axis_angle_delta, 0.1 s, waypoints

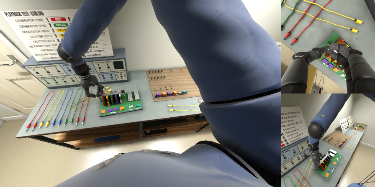R 614 274 139, 0 0 -100, 71 -71 0, 13, tips 0 -19 176, 15 16 178, -15 18 178. Base. Head -7 52. Camera 131 -10 713, 61 -7 -79, -12 -99 0

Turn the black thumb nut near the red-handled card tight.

position: 0.2 0.0 -0.1; rotation: 0.00 -0.01 -1.00 50.0; gripper: 0.0; thumb: 0.0 1.3 -0.5; index: 0.0 -0.9 -0.3; middle: 0.0 -0.9 -0.3
base: 0.0 0.0 0.0
head: 0.0 -0.2
